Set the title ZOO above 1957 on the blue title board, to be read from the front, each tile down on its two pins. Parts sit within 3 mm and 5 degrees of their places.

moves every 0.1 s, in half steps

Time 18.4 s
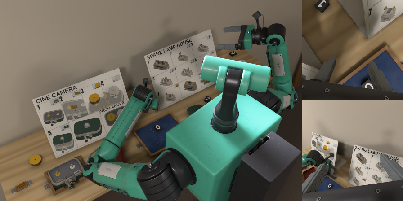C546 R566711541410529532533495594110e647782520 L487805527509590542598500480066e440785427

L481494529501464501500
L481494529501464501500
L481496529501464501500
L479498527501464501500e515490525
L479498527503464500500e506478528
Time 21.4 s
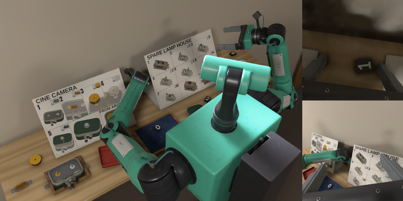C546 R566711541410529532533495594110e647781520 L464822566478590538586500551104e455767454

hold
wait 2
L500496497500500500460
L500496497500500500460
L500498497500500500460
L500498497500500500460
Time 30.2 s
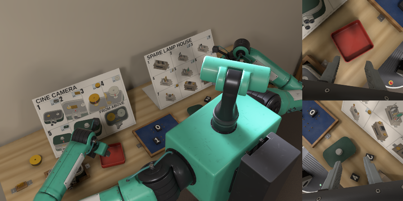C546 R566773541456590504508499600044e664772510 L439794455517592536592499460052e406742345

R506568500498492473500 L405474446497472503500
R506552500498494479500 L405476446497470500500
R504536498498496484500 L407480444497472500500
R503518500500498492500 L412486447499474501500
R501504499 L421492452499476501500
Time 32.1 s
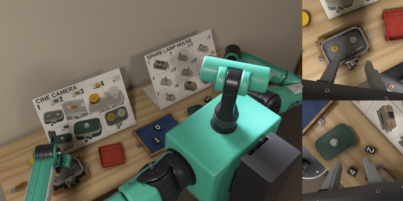C546 R567786541472596501502500600044e666764514 L403788434502593537600500496052e415729322

B499497500
B496490500
B492481500
L508494500500500500500 B487471500
B483461500
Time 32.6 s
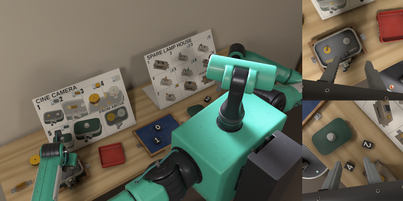C546 R574786544473596501502500600044e674764517 L410789436502593537600499496052e424729325

B481454501
B478447501
B476443501
B475441500
B474440500
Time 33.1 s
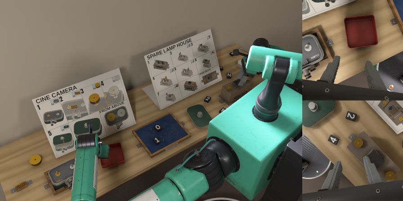C546 R605786554472596501502500600044e704764527 L441788446502593537600500496052e454729334

B475441501
B476443501
B478448500
B481454500
L499500499 B484462500
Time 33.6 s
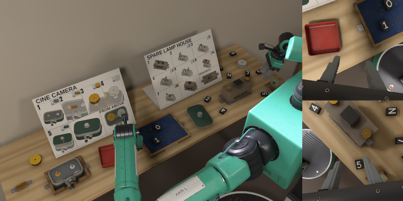C546 R636786564472596500502500600044e734764537 L472788456502593537600500496052e485729344

B488471500
B492481501
R496496496 B496491501
hold
hold
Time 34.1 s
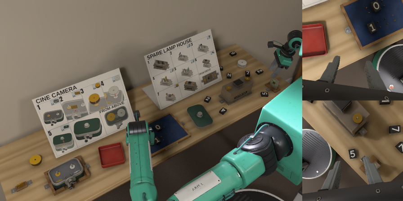C546 R645786567472596500502500600044e743764541 L481788459502593537600500496052e494729347

hold
L504496498
hold
hold
hold
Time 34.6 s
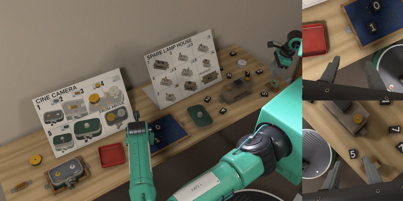C546 R644786567472596501502500600044e743764541 L481788459502593537600500496052e494729347

R504520496
R510542496
R513564495
R513578495500498500500
R511584494
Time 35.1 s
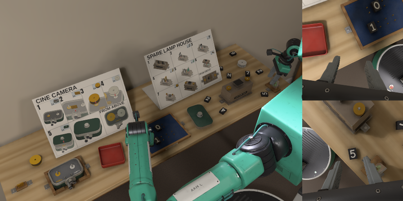C546 R646800566472596500501500600044e745770533 L481788458502593537600500496052e494729347

R506578494
R501562496
R499542499
R499522499
R499506499
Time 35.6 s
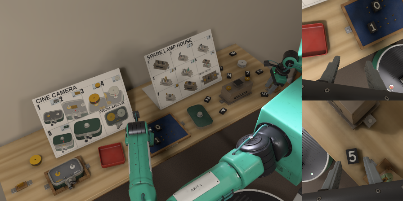C546 R646814566472596500501500600044e745775528 L481788459502593537600500496052e494729347

hold
hold
R499504499
R499510499
R496516499501500499500
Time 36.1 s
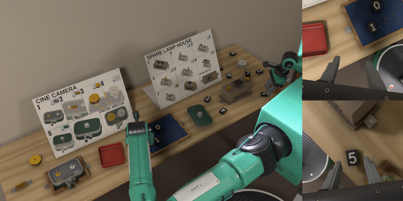C546 R645816566472596500501500600044e745775528 L481788459502593537600500496052e494729347

R493522499
R493526499
R496524499
R497518497
R499510499
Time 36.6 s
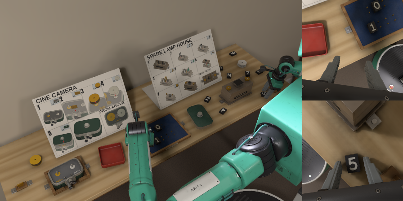C546 R643822565473596500501500600044e743778528 L481788459502593537600500496052e494729347

R500504500
hold
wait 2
R501498499500500500475
hold
hold
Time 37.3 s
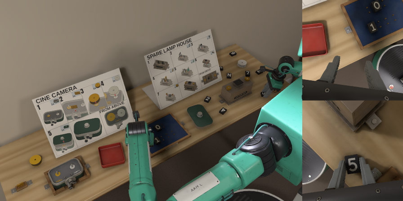C546 R643823565473596500501500600025e743778528 L481788458502593537600500496052e494729347

R501500499
R500494497
R497486494500500500493
R481478485500504500504e485514507
R457474470500510500500
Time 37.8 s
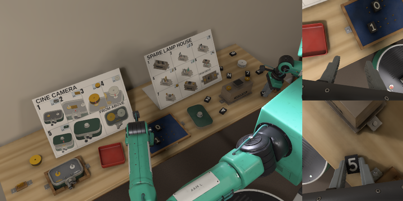C546 R641820564473596501502500600025e742779528 L481788459502593537600500496052e494729347

R435474455500516500500
R421476447500518500500e430560521
R415478444499518501500e410570516
R412482447499520501500e399566519
R410484447501520501500e399542539
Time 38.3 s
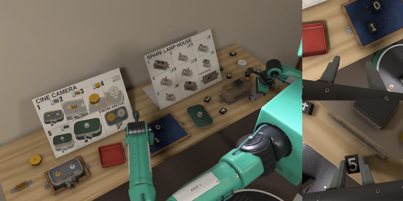C546 R620814550473596505519500598025e721794534 L481788459502593537600500496052e494729347

R408484448501520501500e401516558
R410486450499520501500e401504560
R413488450499518501500e394498556
R413488450499518501500e389494552
R411490451499520501500e384488547
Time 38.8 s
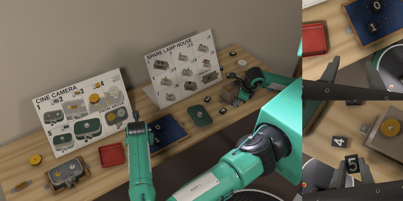C546 R595811536475596511537499593025e692796549 L480789458502593537600500496052e494729347

R413490453499520501500e382482540
R411490454499518501500e381474535
R410492453499518501500e378468530
R407494453499520501500e376460526
R407494453499520501500e377452518
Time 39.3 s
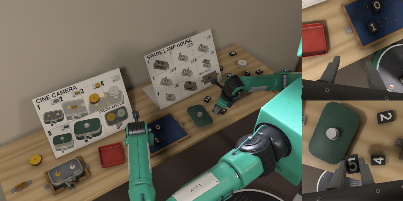C546 R569809523477596515554500584025e658789558 L480789458502593537600500496052e494729347

R408494454499520501500e380446510
R407496456499520501500e383440504
R407498456499520501500e384434497
R407500456499520501500e389436486
R407502456499520501500e397460463
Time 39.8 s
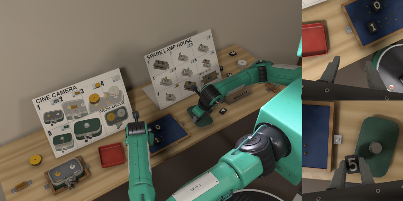C546 R543809510481596519569499572025e626772558 L480789458502593537600500496052e494729347

R408502454499518501500
R411506451500518503500
R415508452500518503500e417474440
R423508457499518501500e424468444
R434506465499514501500
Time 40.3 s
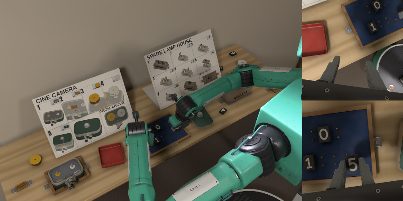C546 R519811498484596523581499559025e602766542 L480789458502593537600500496052e494729347

R453506471499510501500
R473500482499506501500
R491498492
hold
hold
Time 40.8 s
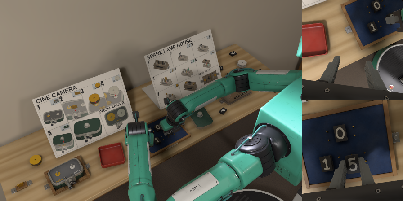C546 R511812493485596523584500554025e597765535 L480788458502593537600500496052e494729347

hold
hold
R501500501
R500502503
R500506503
R499508501
